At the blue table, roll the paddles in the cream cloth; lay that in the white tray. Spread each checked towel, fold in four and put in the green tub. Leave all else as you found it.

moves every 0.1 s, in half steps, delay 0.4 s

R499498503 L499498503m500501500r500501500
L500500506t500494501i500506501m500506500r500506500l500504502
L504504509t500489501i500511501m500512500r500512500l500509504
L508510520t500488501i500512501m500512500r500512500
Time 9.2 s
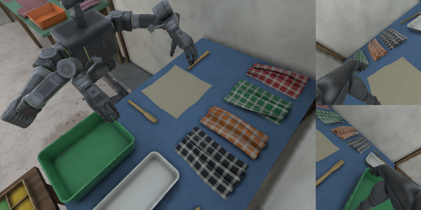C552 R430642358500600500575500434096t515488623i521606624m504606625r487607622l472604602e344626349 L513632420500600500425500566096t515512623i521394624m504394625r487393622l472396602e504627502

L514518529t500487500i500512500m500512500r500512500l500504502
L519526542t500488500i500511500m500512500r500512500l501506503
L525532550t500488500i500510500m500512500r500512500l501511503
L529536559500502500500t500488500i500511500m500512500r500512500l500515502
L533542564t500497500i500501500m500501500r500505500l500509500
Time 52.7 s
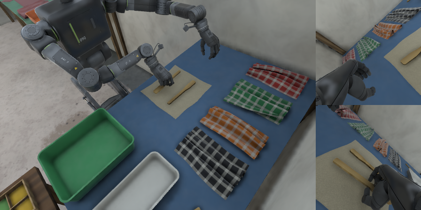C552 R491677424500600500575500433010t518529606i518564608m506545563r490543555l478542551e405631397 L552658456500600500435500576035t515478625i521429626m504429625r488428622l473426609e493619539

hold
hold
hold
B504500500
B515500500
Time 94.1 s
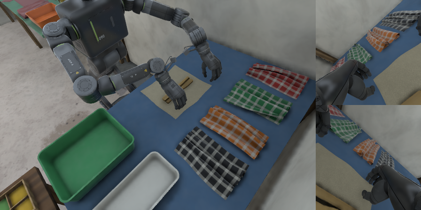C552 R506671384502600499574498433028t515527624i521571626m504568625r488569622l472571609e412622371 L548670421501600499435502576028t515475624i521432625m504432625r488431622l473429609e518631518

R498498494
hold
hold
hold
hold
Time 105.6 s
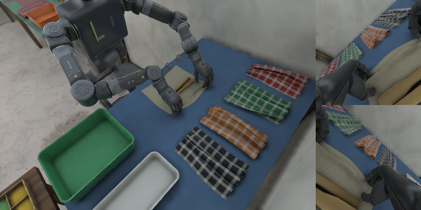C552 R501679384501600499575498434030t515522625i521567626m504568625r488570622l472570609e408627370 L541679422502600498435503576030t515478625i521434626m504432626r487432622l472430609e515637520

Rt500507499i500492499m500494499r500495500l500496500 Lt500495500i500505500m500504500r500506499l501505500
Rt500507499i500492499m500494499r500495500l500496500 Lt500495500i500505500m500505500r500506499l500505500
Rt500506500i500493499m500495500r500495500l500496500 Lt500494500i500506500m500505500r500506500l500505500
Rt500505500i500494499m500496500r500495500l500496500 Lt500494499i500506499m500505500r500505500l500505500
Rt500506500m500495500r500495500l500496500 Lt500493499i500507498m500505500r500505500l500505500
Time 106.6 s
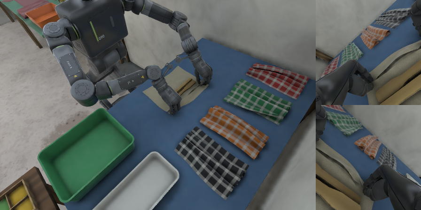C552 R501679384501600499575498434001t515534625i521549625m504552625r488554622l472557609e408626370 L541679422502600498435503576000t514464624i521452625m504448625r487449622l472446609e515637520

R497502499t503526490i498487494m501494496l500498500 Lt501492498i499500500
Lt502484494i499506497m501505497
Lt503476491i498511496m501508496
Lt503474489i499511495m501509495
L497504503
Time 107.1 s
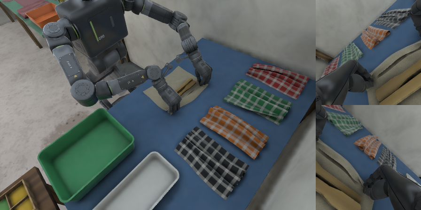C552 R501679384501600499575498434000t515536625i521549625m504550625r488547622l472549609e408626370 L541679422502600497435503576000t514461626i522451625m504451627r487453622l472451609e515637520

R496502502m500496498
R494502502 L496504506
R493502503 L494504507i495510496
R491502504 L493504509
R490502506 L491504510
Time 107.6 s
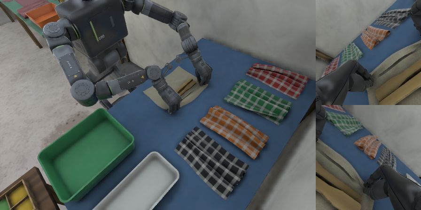C552 R501679384501600499575498434000t515535625i521549625m504549624r488547622l472549609e408626370 L541679422502600497435503576000t515458625i524453625m504450627r487453622l472451609e515637520

R490502506 L491504510i500514494
R490502506 L492502508t505478491
R489502505 L492502508
R491502504 L492502508i496511495
R491502504 L492502508m500508496
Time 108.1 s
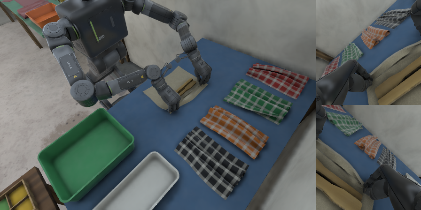C552 R500679385502600499575498434000t515536625i521549625m504549624r488547622l472549609e407627370 L540679423502600497435503576000t512456624i519450625m505452626r487453622l472451609e515637522

R492502506500500500500 L494502507
L496502506
R494502502 Lt504482492
L498502505
hold
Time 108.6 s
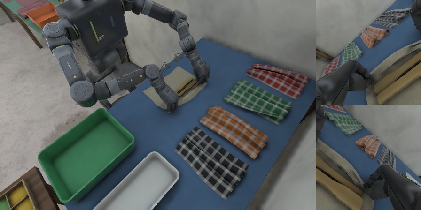C552 R499679386502600499575498434000t515536625i521549625m504549624r488547622l472549609e407627370 L538679424502600497435503576000t513453623i523452625m504451626r487453622l472451609e515637523

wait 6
R494500502 L497500503
R494498502 L497498503
R494492502499500498500 L497492503
R494486502497500497500 L497486503499500498500e505490507
R494482502 L495480504497500497500
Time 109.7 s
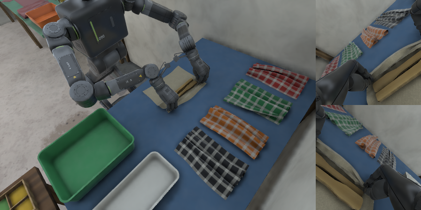C552 R498679386502600499575498434000t515535625i521549625m504549624r488547622l472549609e406627370 L538679425502600497435503576000t513453623i523452625m503451626r487453622l472451609e515637524

R494480502497500497500e500488494 L494478502496500495500
R494478502498500496500e498488494 L494478502497500497500
R494478502498500494500e498490494 L494478502497500497500
R494480502 L495478504497500497500
R494484502497500497500 L494482502
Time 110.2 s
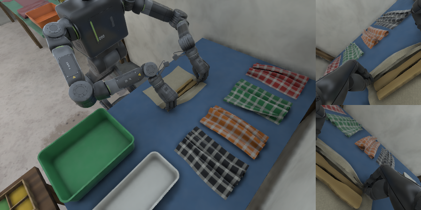C552 R498677387503600497575496434000t515536625i521549625m504547624r488547622l472549609e406626369 L537676426503600496435505576000t513453623i523452625m503451626r487453622l472451609e515636525

R496486502 L496486502497500499500
R498490501 L496490500
R498494501 L496494502t502504501i498498500m501499499r500496500l500498500
Lt501505501i499497501m501498500l500496500
Lm500499499
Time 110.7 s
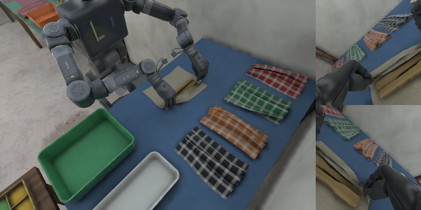C552 R497672387506600495575492434000t515536625i521549625m504547624r488547622l472549609e405625368 L537672426505600494435508576000t513453623i523452625m503451626r487453622l472451609e516635527

Lt501500499i500501499
Li500501499
Lt501498499i500501499
Li500501500m500501500
Lt501506502i502492503m500504497r500501499
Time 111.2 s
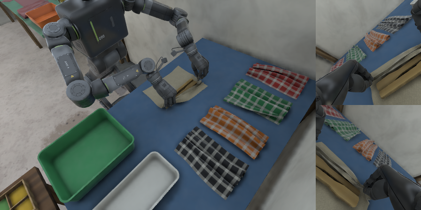C552 R497672387506600495575492434000t515536625i521549625m504547624r488547622l472549609e405624368 L537672426505600493435509576000t513456624i522449626m503449626r487450622l472448609e516634527

Lt499522504i501475504m502511483r502509490l503504497
Lt498537503i496457500m503511464r504517470l509515483
Lt496548498i495458496m502504461r503511455l509517464
Lt502536496i495473495m500496472r500498461l503506461
Lt503521496i496487496r499493479l499497472
Lm500499496r499497493l498496488
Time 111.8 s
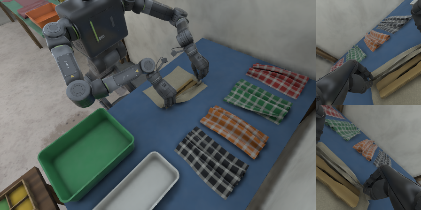C552 R497672387506600495575492434000t515536625i521549625m504547624r488547622l472549609e405624368 L537672426505600493435509576019t513476627i523423629m505461605r490461607l477455603e516634527

Li498498499m500499497r500499497
Lt501500500m501499497l500500498
Lt501500500
hold
Lt500492501i499510502l500500499
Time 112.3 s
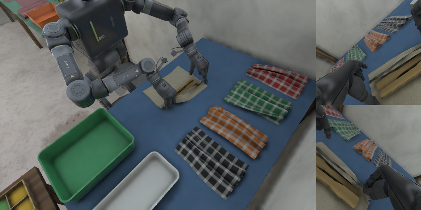C552 R497672387506600495575492434000t515536625i521549625m504547624r488547622l472549609e405624368 L537672426505600493435509576071t514512623i516394624m506457577r490460567l479461562e516635527

L497498499t500486502i499516502
L499498498t500484501i500516501
L500498496t500488500i500512500
L500498496t500489500i500512500
L502498495502502499500t500488500i500512500
L502500495503502501500t500488500i500512500
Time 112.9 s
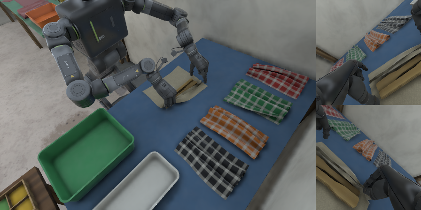C552 R497672387506600495575492434000t515536625i521549625m504547624r488547622l472549609e405624368 L537672426505600493435509576051t515499625i515410625m506456574r490460566l478461560e516635527

L503500492t500490500i500505500
L503500492503500501500t500492500i500505500
L503498492t500499499i500505499
L505498491503502501500t501492498i502514498m500500497r500500498l501500498
L504500490t500499500i500501500m499500500r499500500l501500500
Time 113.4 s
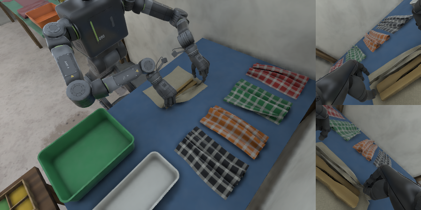C552 R497672387506600495575492434000t515536625i521549625m504547624r488547622l472549609e405624368 L538672425504600494436507577025t515481625i515427625m507456574r490460566l478461560e516634525

L504500490501502502500t500491499i500506499m500500499r500500499l500500499
L503500492t500502501i499494501m500500502r500500501l500500501
L503498492503502501500
L503498492t500504501
L501500493
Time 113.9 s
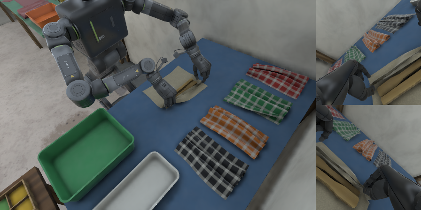C552 R497672387506600495575492434000t515536625i521549625m504547624r488547622l472549609e405624368 L539673422503600496437505577014t515474624i516434625m506456573r490460565l479461559e516634522

L502498495501500502500
L500498496
L501498497
L499498498
hold
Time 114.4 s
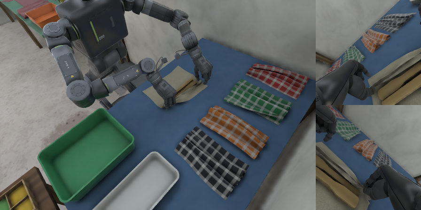C552 R497672387506600495575492434000t515536625i521549625m504547624r488547622l472549609e405624368 L540673421502600497437503578018t515476625i515430625m506456574r490460566l479461560e517634520

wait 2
L498500501t500497500i500503500
L498504501t500495499
L500510500503500501500t500488498i501510498m500500497r500500498l500500498
L499512498t500498500i500502500m499500500r500501500l500501500
L499514498t500494499i500507499m500500499r500500499l500500499
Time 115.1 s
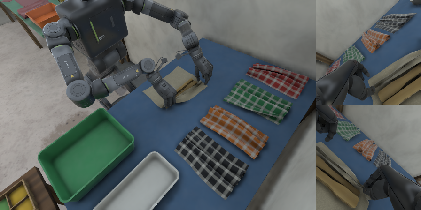C552 R497672387506600495575492434000t515536625i521549625m504547624r488547622l472549609e405624368 L541673420502600498437503578017t515476625i515430625m506456574r490460566l479461560e517634519

L498516501t500505501i499497501m500500502r500500501l500500501
L498518501503500501500m500500501
L500516500
L499512498i500498500
L498506501
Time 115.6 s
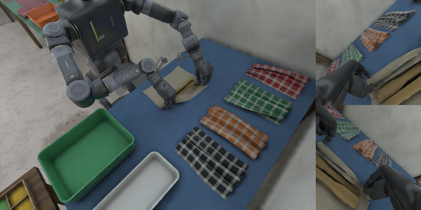C552 R497672387506600495575492434000t515536625i521549625m504547624r488547622l472549609e405624368 L541677420501600499437502578006t515468624i516438625m506457573r490460565l478461559e516635518

hold
hold
L498500501
hold
Lt499501500i499499500
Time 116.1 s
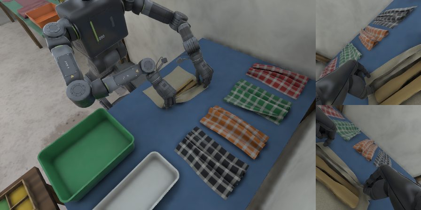C552 R497672387506600495575492434000t515536625i521549625m504547624r488547622l472549609e405624368 L541679420501600500437501578013t515473624i515434625m506456574r490460566l478461560e516636518

Lt500495500i500504500
hold
Lt500495500i500505500
L496500502t500495500i501505500
Li501505500
Lt500496500i501505500
Lt500495500i500505500
Lt500495500i500505500
